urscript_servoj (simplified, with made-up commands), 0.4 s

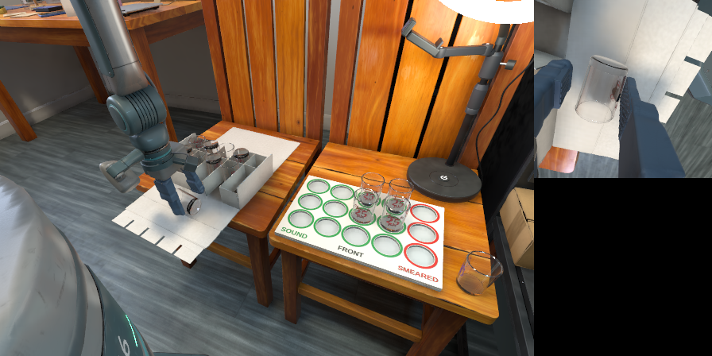R joints -63 68 110 -50 4 -13, 246 391 451, 4 -3 -100, -81 -58 -2, 59. Torso joints 32. Base. Camera 249 -139 901, 31 72 -62, 90 -44 -7
servoj([-1.0929, 1.1887, 1.9137, -0.8781, 0.0639, -0.2237])
rq_move(87)
set_torso([0.032])
set_base([0.000, 0.000, 0.0000])

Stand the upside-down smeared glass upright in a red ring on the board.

servoj([-1.3473, 1.3789, 1.4973, -0.6456, 0.8791, -0.2837])
set_base([0.000, 0.000, 0.0006])
